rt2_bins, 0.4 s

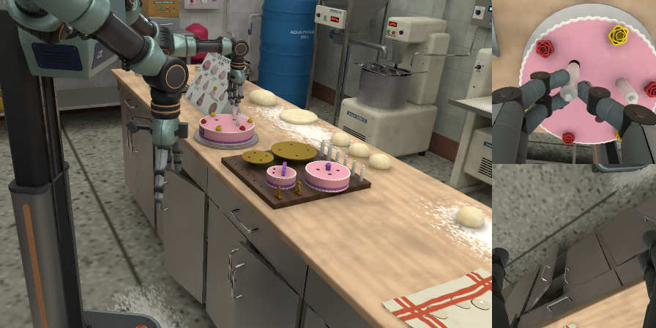R 359 -359 267, 0 0 -100, 0 100 0, 126, tips 0 -75 146, 12 74 147, -12 74 147. L 440 640 148, -1 7 -100, 53 -85 -6, 4, tips 0 10 145, 12 -12 147, -12 -11 146. Base. Camera 557 -1257 727, -3 91 -41, 100 6 6

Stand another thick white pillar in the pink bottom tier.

0 128 128 128 128 128 128 0 128 128 128 128 128 128 128 128 128 129 128 123 128 128 128 255 128 128 128 128 128 128 128 128 128 128 128 128
